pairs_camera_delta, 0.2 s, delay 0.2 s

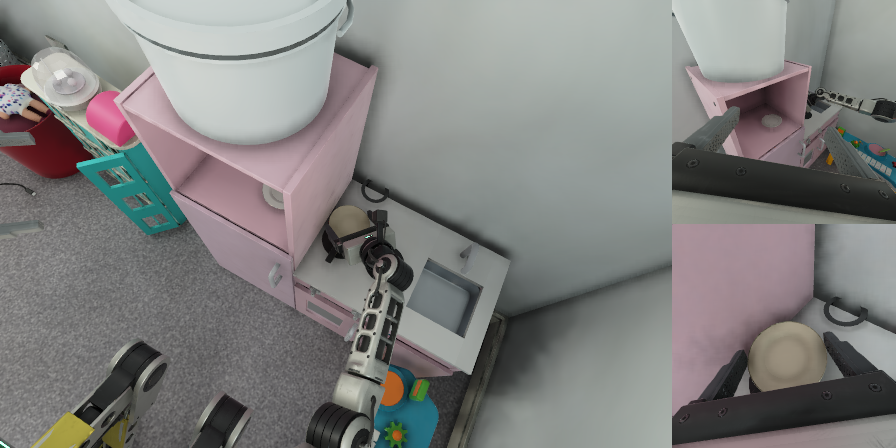R 34 -2 864, -36 -46 81, 92 -31 23, 99. L -404 -55 475, 91 -15 40, 23 96 -16, 110. Camera 1331, 8 -40 -91

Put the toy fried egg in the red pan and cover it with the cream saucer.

R: position x=-2 y=+3 z=+16 rotation rx=+0.0 ry=+0.1 rz=+0.1 grip=-8 | L: position x=+0 y=+0 z=+0
